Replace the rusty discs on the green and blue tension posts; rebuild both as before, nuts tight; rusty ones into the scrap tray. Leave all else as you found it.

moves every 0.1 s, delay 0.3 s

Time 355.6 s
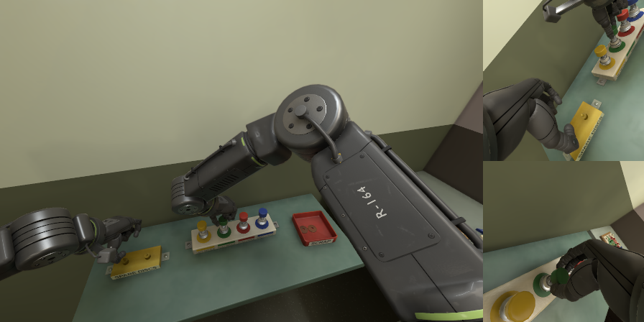C534 R486618346500600500570500572025t513520605i520557606m504558605r491536547l482535542e528528315 L432609318500600500486500401024t513486591i514435592m505463562r492466555l482468550e375558241

R501499499501428501500r500500502e580532508
R501499499501427501500r500501503l500500501e574532502
R502499499501428501500l500500501e560524497
R502498500501435501500r500500503l500500501e542515495
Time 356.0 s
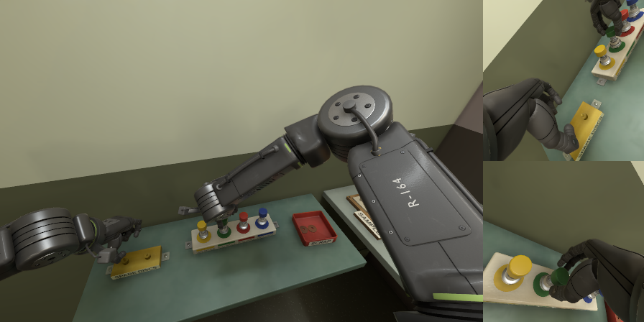C534 R486618345500600499503501600033t512517605i520562606m505562605r492534551l482533546e548531320 L432609318500600500486500401024t513486591i514435592m505463562r492466555l482468550e375558241

R502499500500444502500l500500501
R501498501500451502500l500500501e511505498
R500498503501453502500r500500501l500500501e512523501
R499498503501453502500l501499502e515547503
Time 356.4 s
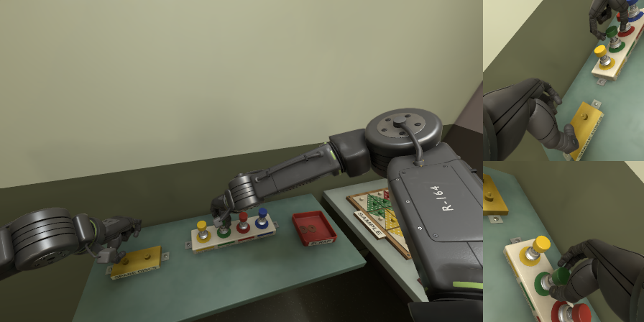C534 R486618345502600499430502571033t512517605i520562605m505562605r492534554l482534547e568539320 L432609318500600500486500401024t513486591i514435592m505463562r492466555l482468550e375558241

R500499501500451502500
R502499500499444502500
R501499499499437502500t500502500i500499500m500498500
R500498497499440502500t500505500i500496500m500495500
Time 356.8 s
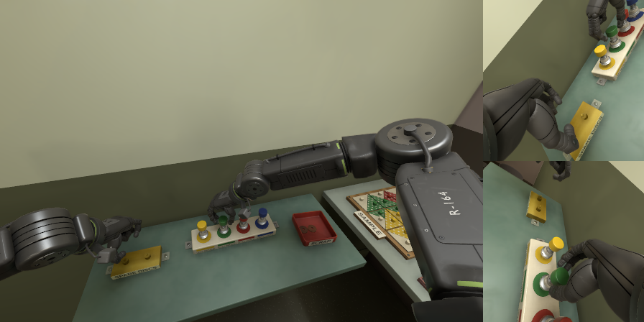C534 R486618346502600500403502524033t512517605i520562605m505562605r492534555l482533549e573545320 L432609318500600500486500401024t513486591i514435592m505463562r492466555l482468550e375558242

R499498497499450503500t500505500m500495500
R499498497499467502500t500505500i500496500m500495500
R500499498500482501500t500502500i500496500m500495500
Rt500499500i500496500m500495500
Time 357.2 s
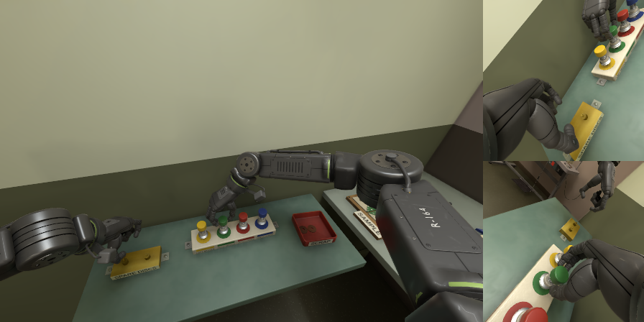C534 R486618346502600500408502460030t513518605i520561605m505560605r492534556l482533550e569559322 L432609318500600500486500401024t513486591i514435592m505463562r492466555l482468550e375558241

Ri500496501m500500499
Ri499496500m500500499
Rt500504499i499499499m500498499
Rt500510498i499498499m500494499r500500499l500500499
